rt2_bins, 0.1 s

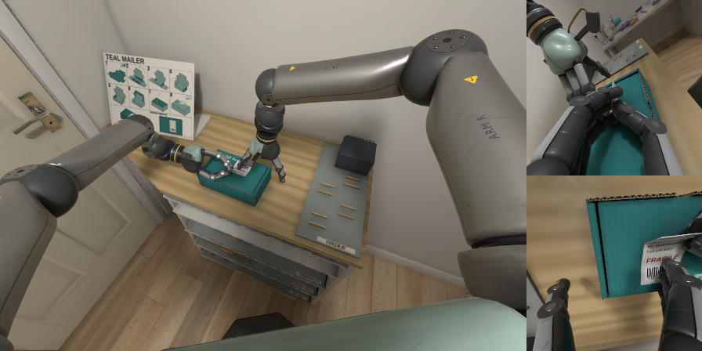R 599 -73 74, 6 8 -100, 54 84 10, 126, tips 0 -76 145, 23 75 146, 0 74 147, -23 74 147. L 597 41 98, -29 -92 -28, -65 40 -64, 0, tips 0 7 145, 23 3 144, 0 -7 147, -23 0 146. Base. Head -8 50. Camera 134 -9 608, 63 -9 -77, -14 -99 0

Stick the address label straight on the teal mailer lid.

0 127 128 124 128 128 128 0 128 128 128 128 128 128 128 128 128 128 128 128 128 128 128 128 128 128 255 128 128 128 128 128 128 128 128 128 128 128 128 128 128 128 128 128
